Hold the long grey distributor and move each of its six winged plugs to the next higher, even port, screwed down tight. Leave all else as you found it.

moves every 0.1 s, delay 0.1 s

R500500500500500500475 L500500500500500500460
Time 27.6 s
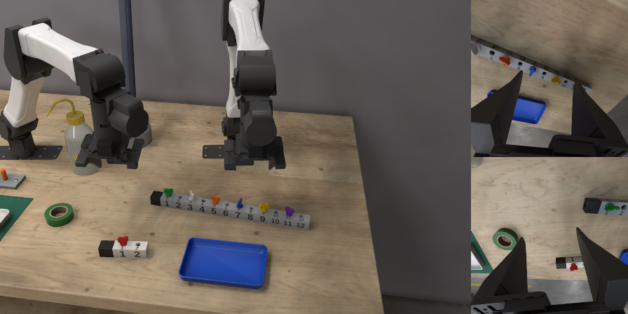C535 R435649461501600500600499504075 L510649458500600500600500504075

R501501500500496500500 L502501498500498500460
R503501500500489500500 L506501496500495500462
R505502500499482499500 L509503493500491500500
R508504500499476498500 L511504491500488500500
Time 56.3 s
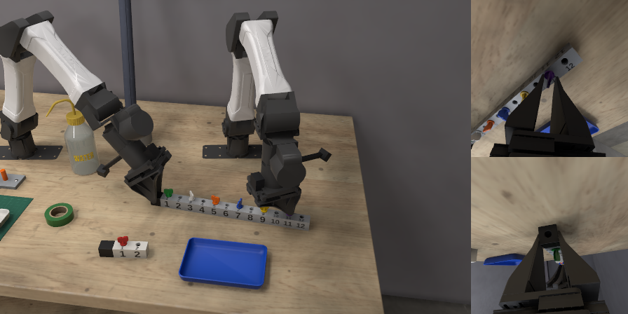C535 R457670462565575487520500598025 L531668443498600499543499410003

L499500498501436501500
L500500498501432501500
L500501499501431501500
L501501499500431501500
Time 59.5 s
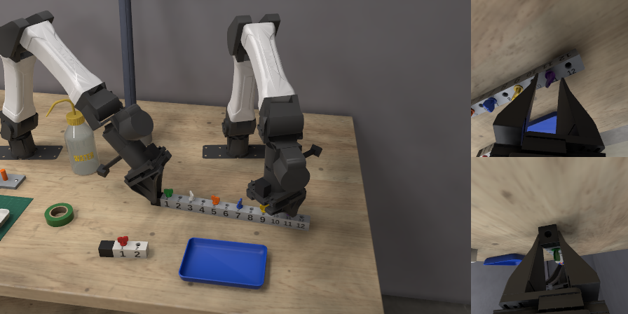C535 R457670462565575487520500598025 L531668443498600499546500411032

L500500499
hold
L500500500500500500468
L500500500500498500500
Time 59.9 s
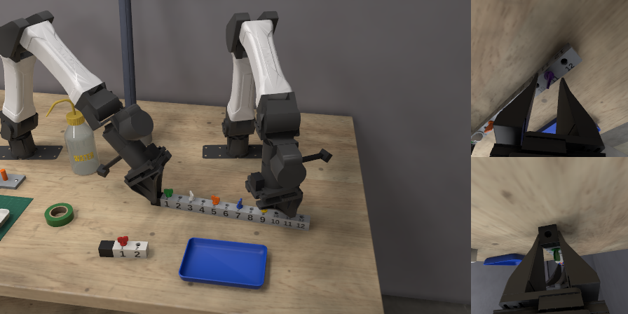C535 R457670462565575487520500598025 L531668442498600499537500407032

L500500500500492500500
L500500499500472500500
L499500499500451500500
L499500498501436501500
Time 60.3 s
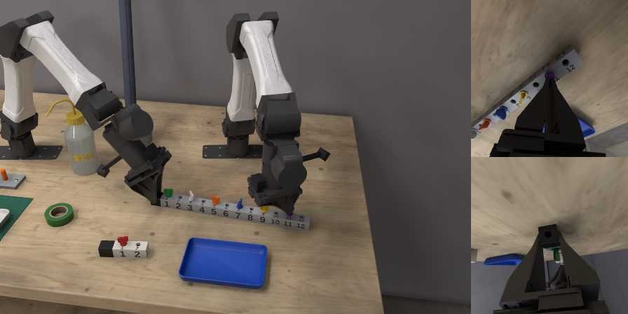C535 R457670462565575487520500598025 L532668443498600499556500417002

L500500499501432501500
L500500499501431501500
L501500499500432501500
L501500499500431501500
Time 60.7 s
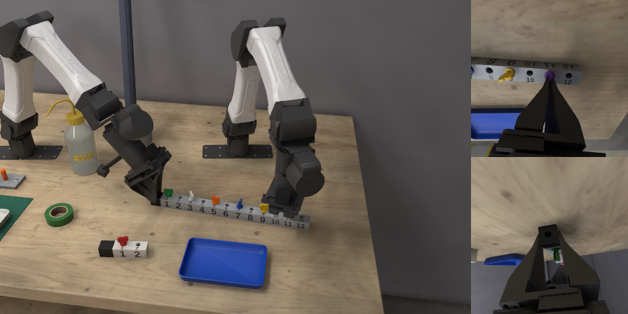C535 R457670462565575487520500598025 L532668442499600499599501489002

L501500500501431501500
L502501500501432502500
L502501500501431502500
L501501500501431501500
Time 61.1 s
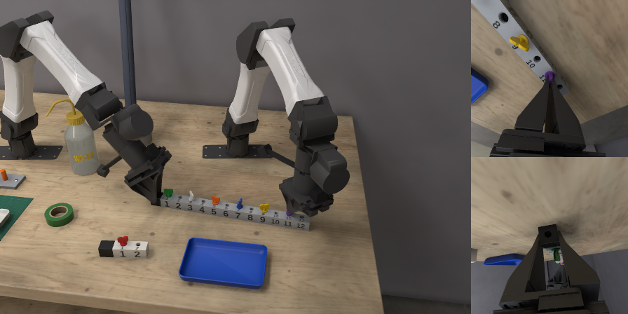C535 R457670462565575487520500598025 L532667442498600498571503570002

L501501501502432501500
L500501500502432501500
L500501500501435501500
L500502500501456500500
